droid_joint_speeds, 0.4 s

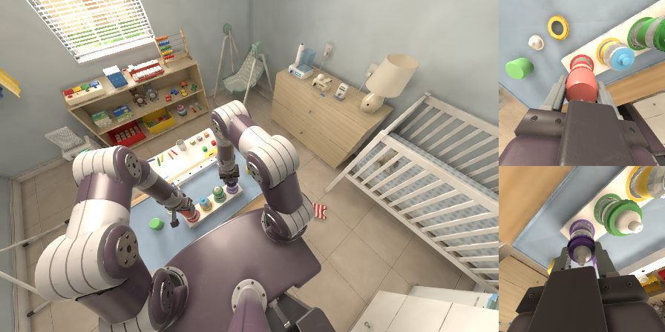R joints -7 34 45 89 0 11 -152, 394 -152 146, 0 0 -100, 38 93 0, 47. L joints -15 29 47 99 14 2 -30, 357 103 158, 5 -2 -100, -52 -85 -1, 55. Torso joints 860. Base. Camera -2 -37 941, 46 -26 -85, -50 -87 0

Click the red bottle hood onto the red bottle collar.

[0.00, 0.00, 0.00, 0.00, 0.00, 0.00, -0.01, 0.61, 0.00, 0.03, 0.02, -0.04, 0.02, 0.00, -0.01, 0.46, -0.001, 0.000, 0.000, 0.000]
